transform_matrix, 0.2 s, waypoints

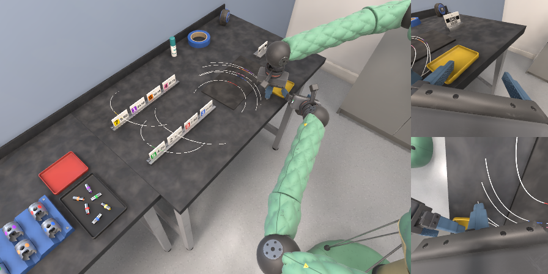R 532 -610 16, -1 -2 -100, 98 -19 0, 0. L 410 -647 1, 18 -91 -38, -96 -7 -28, 110. Camera 675 193 826, 9 -56 -82, -99 -14 -1
right matrix: 0.188 0.982 -0.009 0.532 0.982 -0.188 -0.020 -0.610 -0.021 -0.005 -1.000 0.016; gripper: 0.000
left matrix: -0.228 -0.957 0.180 0.410 -0.412 -0.072 -0.908 -0.647 0.882 -0.281 -0.378 0.001; gripper: 0.110

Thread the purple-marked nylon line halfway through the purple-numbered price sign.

right matrix: 0.298 0.955 -0.012 0.538 0.954 -0.298 -0.018 -0.611 -0.020 -0.006 -1.000 0.016
left matrix: -0.190 -0.970 0.155 0.410 -0.429 -0.060 -0.901 -0.648 0.883 -0.237 -0.405 -0.009
